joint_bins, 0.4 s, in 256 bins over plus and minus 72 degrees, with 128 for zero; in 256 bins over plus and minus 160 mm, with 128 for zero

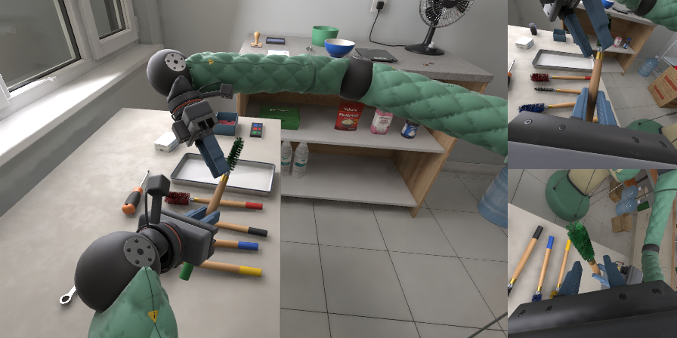R joints 94 33 -85 76 -42 103 9, 820 -110 252, -58 42 -69, -43 56 71, 40. L joints 71 33 -62 91 -57 63 -54, 820 -35 200, -17 -89 -42, -98 19 0, 17. Torso joints 491. Camera 680 308 577, 14 -79 -59, -98 -20 4

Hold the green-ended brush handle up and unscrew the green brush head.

119 133 130 125 157 120 159 69 128 128 128 128 128 128 128 0 128
